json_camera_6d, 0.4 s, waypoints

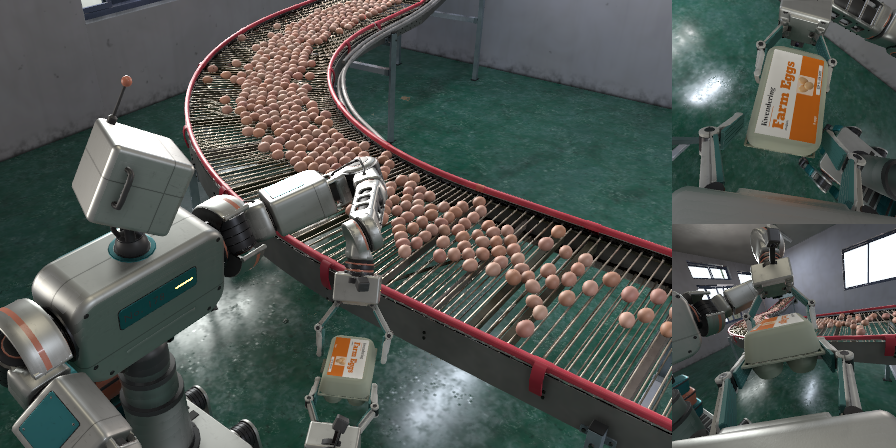R 19 338 1386, 17 -53 83, 99 8 -15, 103. L 34 286 1456, -9 100 1, -99 -9 14, 125. Camera 2061, -2 -84 -53
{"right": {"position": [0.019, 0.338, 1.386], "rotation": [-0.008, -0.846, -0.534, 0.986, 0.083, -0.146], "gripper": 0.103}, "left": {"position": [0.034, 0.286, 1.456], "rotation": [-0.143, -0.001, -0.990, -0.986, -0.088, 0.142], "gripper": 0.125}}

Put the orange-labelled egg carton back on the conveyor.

{"right": {"position": [0.019, 0.338, 1.386], "rotation": [-0.008, -0.845, -0.534, 0.986, 0.083, -0.146], "gripper": 0.099}, "left": {"position": [0.034, 0.286, 1.456], "rotation": [-0.144, -0.009, -0.990, -0.986, -0.086, 0.144], "gripper": 0.100}}
